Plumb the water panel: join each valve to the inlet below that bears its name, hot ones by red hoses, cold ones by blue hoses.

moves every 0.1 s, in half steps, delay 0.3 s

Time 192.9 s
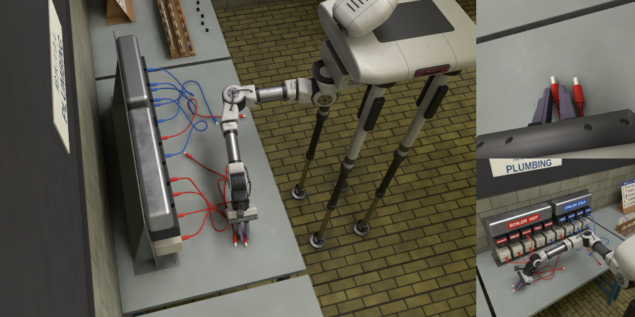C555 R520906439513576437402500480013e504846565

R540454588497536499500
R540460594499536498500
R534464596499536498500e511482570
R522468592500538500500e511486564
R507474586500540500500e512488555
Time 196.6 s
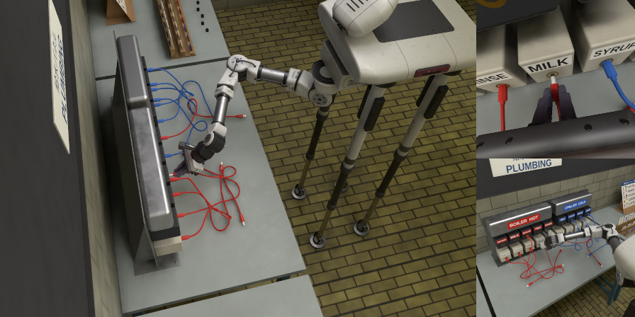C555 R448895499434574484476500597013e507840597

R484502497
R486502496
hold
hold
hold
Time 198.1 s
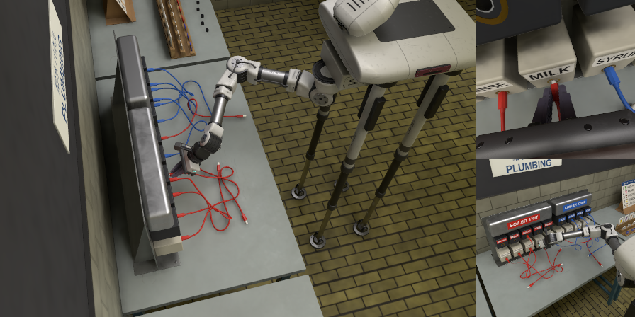C555 R446894499436575485476499597013e506840595

R456504489
R496506499500500500500
hold
hold
R497506499
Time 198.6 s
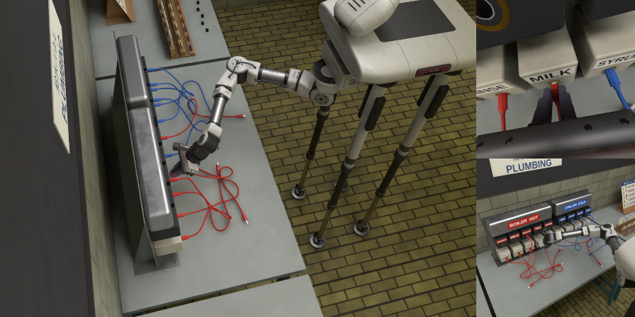C555 R445894498437576485476499597013e506840594

hold
hold
R502506499
R506506500
hold
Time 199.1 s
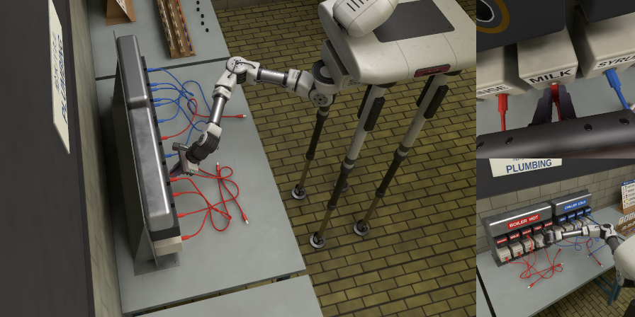C555 R445894499437576485476499597013e506840594

hold
hold
R507508502499500503500
R506508500498500507500
R502508499
R495508497
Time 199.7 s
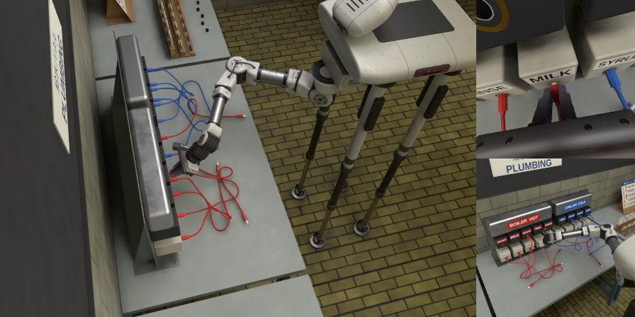C555 R445894499436575485476499597013e506840595

hold
hold
R495508497
R491508497
R485508494
R481508494
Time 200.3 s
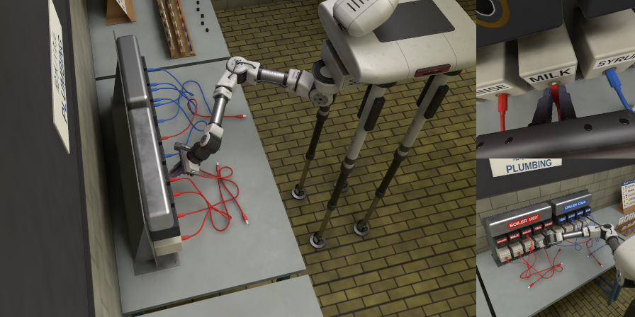C555 R445894499434573484476499597013e506841595

R477508493
R472508492
R467508490
R463508489
R458508488
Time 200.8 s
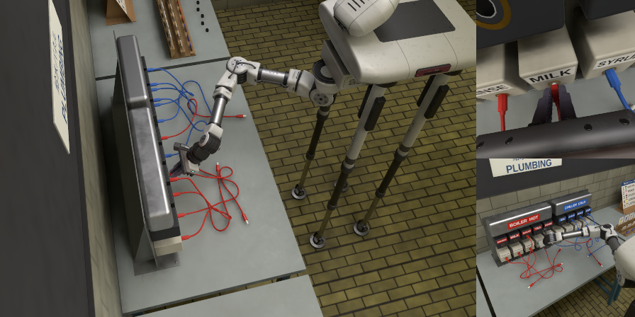C555 R445894498435575485476499597013e506841594

R495508497500500500500
hold
hold
hold
hold
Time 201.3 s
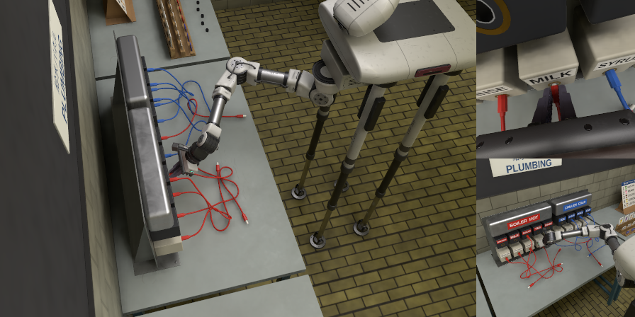C555 R444894498437576486477498597013e506840594

hold
R501506497
R504506499
R506506500
hold
hold
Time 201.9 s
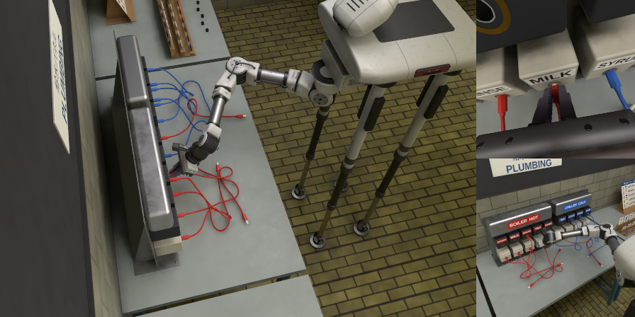C555 R444894498437576486477498597013e506840594

R504506499
R502504499500500500513
hold
hold
R500502500
hold
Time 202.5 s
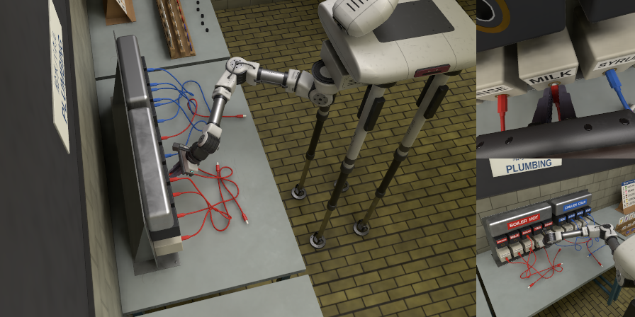C555 R445895498436576486476499597021e506841594

R505502503
R511504503500500500474
hold
R503500501
hold
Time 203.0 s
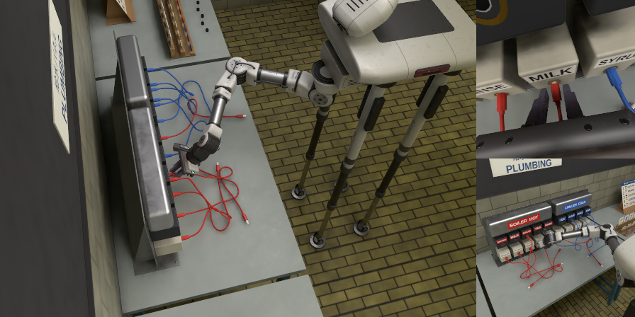C555 R446895499436576486476499597026e506841594

hold
hold
hold
hold
hold
hold
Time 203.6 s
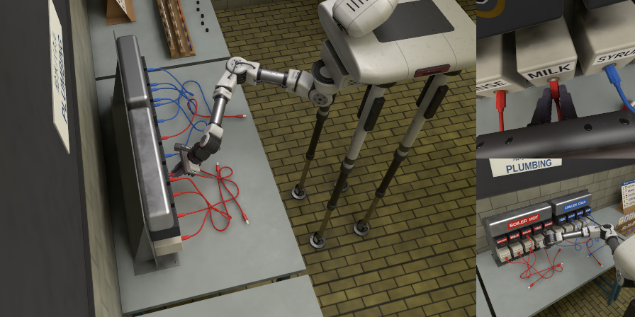C555 R446895499436576486476499597013e506841595

R499500498
R497500497
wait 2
R497500497500500500500
R492500496
R488500496
R484502495
R479502492
R474502492
R470502491
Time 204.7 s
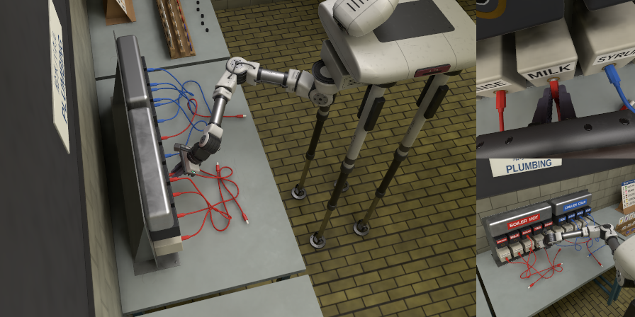C555 R446895499437576487477498597013e506841594

R465502488
R460502488
R496506499500500500500
R502506499
hold
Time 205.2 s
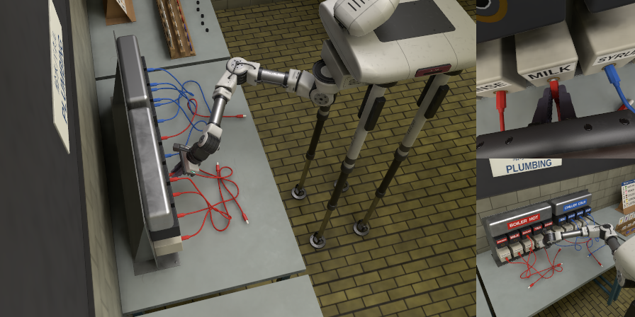C555 R446895499439578487477498597013e506841592

hold
hold
hold
R506506500
R509506501
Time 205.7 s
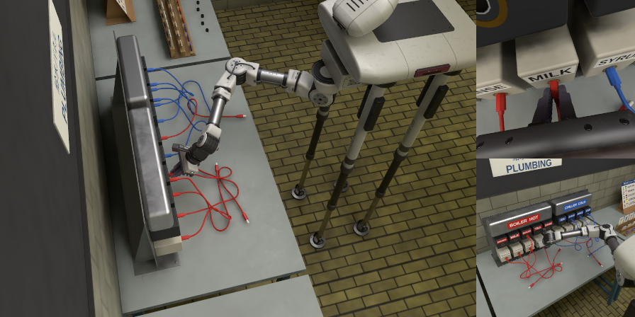C555 R445895499438577487477498597013e506840593

R511506501
hold
hold
R500500500500500500500
hold
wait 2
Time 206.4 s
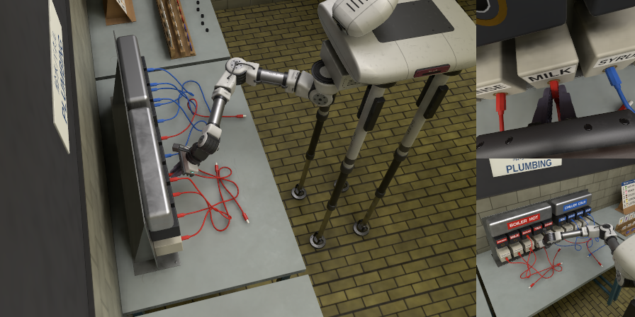C555 R445895499437577487477498597013e506841593

R502500499500500500517
hold
hold
hold
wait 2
R505492503499500498500
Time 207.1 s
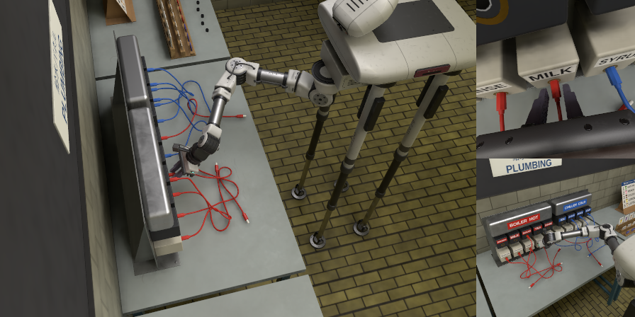C555 R445895498438577487477498597030e506841593

R518472504499500496500
R531448505497500497500
R539424502497494499500
R541412497500486500500
R541412491500474500500
R544424486500466500500
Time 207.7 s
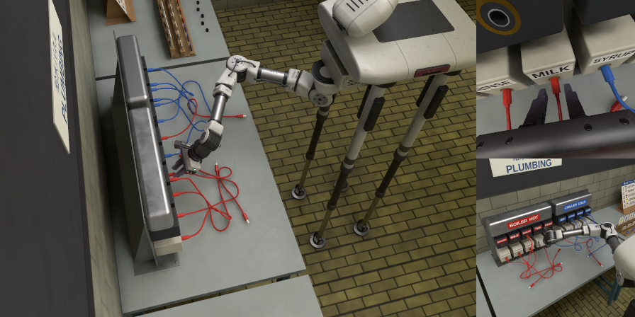C555 R450888499439578485476500597030e507836597

R547438482500462500500
R550450479500462500500
R551460477500462500500
R553470474500462500500
R556482471499460498500
